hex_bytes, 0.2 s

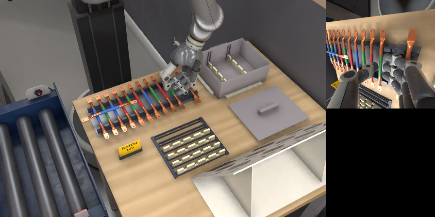R 25 836 837, -39 90 -19, 80 44 40, 11, tips 0 -18 176, 30 16 178, 0 16 178, -30 16 178. Base. Camera 1714, -1 75 66, 100 1 0

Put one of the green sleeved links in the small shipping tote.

800800800800800800F478008348008007CB7FE8007C97FF8007BC7FF800800800
